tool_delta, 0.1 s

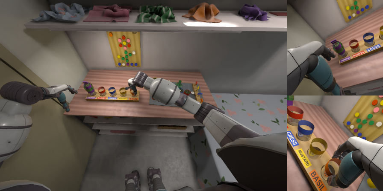R -89 650 549, 0 100 0, -43 0 90, 52, tips 22 20 153, 34 92 155, 9 92 155. L -484 525 361, 0 100 0, 15 0 -99, 119, tips 21 14 152, 34 -130 154, 9 -130 154. Base. Head -8 53. Camera 745, 0 80 61, 100 0 0

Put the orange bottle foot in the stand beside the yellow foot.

R500500499500500500499t500500499i499500500m500500499 L500500500t500500500i499500500m500500500 B500500500
